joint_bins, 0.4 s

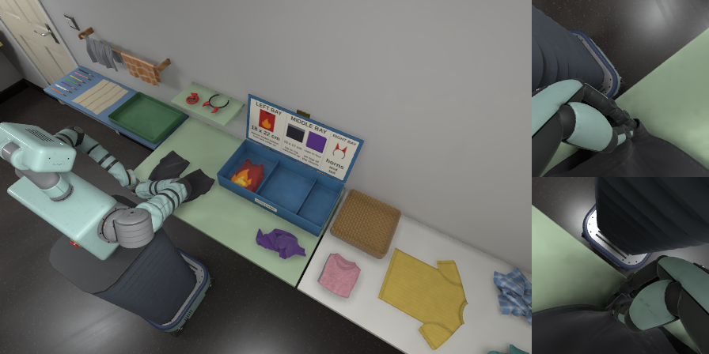R joints 62 -1 -109 74 76 -77 -45, 302 40 30, 71 -15 -69, -69 5 -72, 0, tips 8 41 101, 18 46 104, 4 51 106. L joints 50 46 -106 107 52 -70 -56, 303 230 30, 71 15 -69, 69 5 72, 0, tips 13 -40 102, 19 -46 106, 3 -43 105. Torso joints 422. Base. Camera -83 -767 1385, 48 28 -83, 51 -86 1

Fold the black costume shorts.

128 128 128 128 128 128 128 0 127 121 132 128 131 130 128 130 129 128 128 128 128 128 128 128 28 128 141 131 128 119 129 127 122 130 128 128 128 128
